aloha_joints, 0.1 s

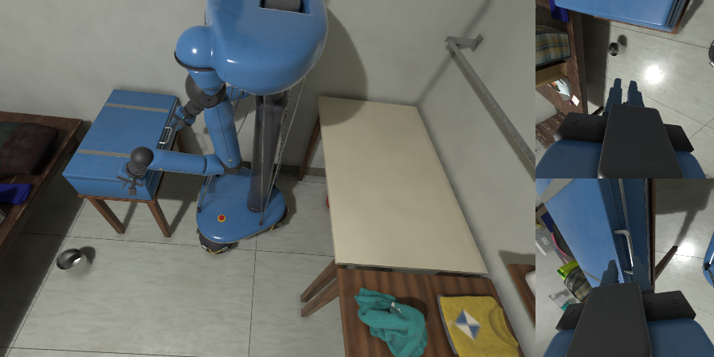R joints -35 -34 126 -26 -60 132, 345 -132 218, 65 0 -76, -76 0 -65, 28. L joints 18 -16 131 9 -86 -107, 418 289 281, 50 0 -86, -86 0 -50, 14. Torso joints 568. Base. Camera -73 859 1215, -6 -58 -81, -99 -4 10
[0.316, -0.283, 2.289, 0.158, -1.501, -1.860, 0.15, -0.619, -0.596, 2.208, -0.455, -1.049, 2.308, 0.30, 0.568, 0.000, 0.000, 0.000]

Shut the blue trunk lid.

[0.315, -0.283, 2.289, 0.157, -1.501, -1.860, 0.15, -0.519, -0.603, 2.328, -0.331, -1.168, 2.136, 0.30, 0.568, 0.000, 0.000, 0.000]
